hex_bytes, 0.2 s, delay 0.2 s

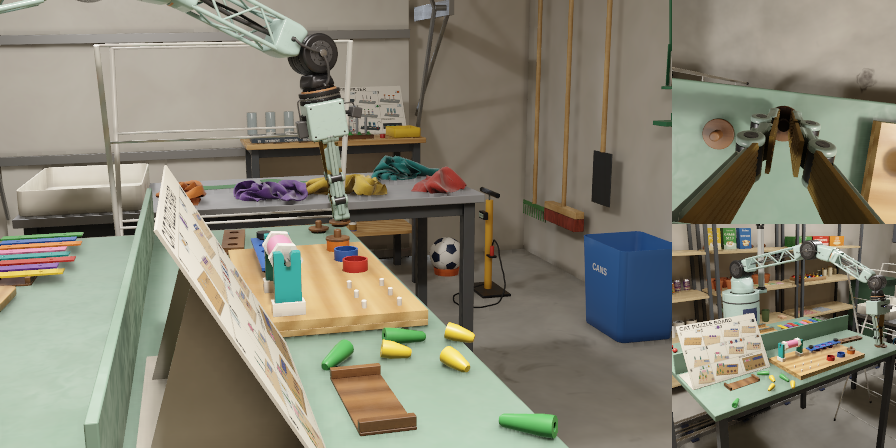R 1 323 1731, 15 99 3, 17 1 -99, 13. Base. Camera 396, 0 20 98, 100 2 0

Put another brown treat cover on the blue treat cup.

6789497357F280887CFFF800800800
